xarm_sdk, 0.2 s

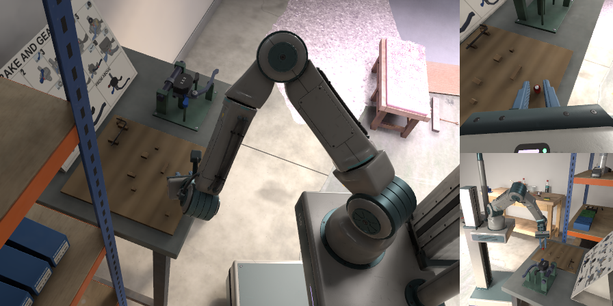R 471 -192 888, 13 -72 -68, -99 -16 -2, 24. Base. Camera 512 424 1861, -14 -58 -80, -99 4 14
arm.set_servo_cartesian([470.5, -192.0, 888.4, -178.0, -47.2, -82.5])
arm.set_gripper_position(189)
base.move(0.0, 0.0, 0.0)

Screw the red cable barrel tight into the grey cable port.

arm.set_gripper_position(3)
